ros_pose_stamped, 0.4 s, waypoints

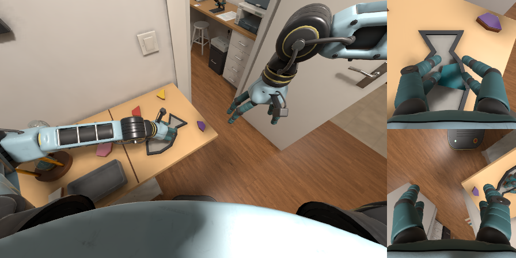R 373 -173 249, 0 0 -100, 0 100 0, 112, tips 19 -66 131, 19 66 131, -19 66 131, -19 -66 131. L 434 125 50, 49 -31 -82, -53 -84 0, 36, tips 19 26 131, 19 -26 131, -19 -29 131, -19 28 131. Base. Camera 122 2 570, 52 1 -85, 3 -100 0
right_pose: {position: {x: 0.3726, y: -0.1734, z: 0.2492}, orientation: {x: 0.000, y: -1.000, z: 0.000, w: 0.001}}
right_gripper: {position: 0.1117}
right_thumb: {thumb_x: 0.0186, thumb_y: -0.0658, thumb_z: 0.1312}
right_index: {index_x: 0.0186, index_y: 0.0657, index_z: 0.1312}
right_middle: {middle_x: -0.0186, middle_y: 0.0657, middle_z: 0.1312}
right_ring: {ring_x: -0.0186, ring_y: -0.0657, ring_z: 0.1312}
left_pose: {position: {x: 0.4337, y: 0.1251, z: 0.0497}, orientation: {x: 0.916, y: -0.266, z: 0.290, w: 0.083}}
left_gripper: {position: 0.0356}
left_thumb: {thumb_x: 0.0186, thumb_y: 0.0258, thumb_z: 0.1307}
left_index: {index_x: 0.0186, index_y: -0.0259, index_z: 0.1313}
left_middle: {middle_x: -0.0186, middle_y: -0.0286, middle_z: 0.1314}
left_ring: {ring_x: -0.0186, ring_y: 0.0285, ring_z: 0.1313}
base: {forward: 0.0000, left: 0.0000, turn_left: 0.000}

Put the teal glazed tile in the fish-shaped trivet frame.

right_pose: {position: {x: 0.3727, y: -0.1733, z: 0.2492}, orientation: {x: 0.000, y: -1.000, z: 0.000, w: 0.001}}
left_pose: {position: {x: 0.4339, y: 0.1255, z: 0.0419}, orientation: {x: 0.917, y: -0.261, z: 0.290, w: 0.084}}
left_gripper: {position: 0.0353}
left_thumb: {thumb_x: 0.0186, thumb_y: 0.0260, thumb_z: 0.1307}
left_index: {index_x: 0.0186, index_y: -0.0257, index_z: 0.1313}
left_middle: {middle_x: -0.0186, middle_y: -0.0056, middle_z: 0.1244}
left_ring: {ring_x: -0.0186, ring_y: 0.0055, ring_z: 0.1243}
base: {forward: 0.0000, left: -0.0001, turn_left: 0.000}
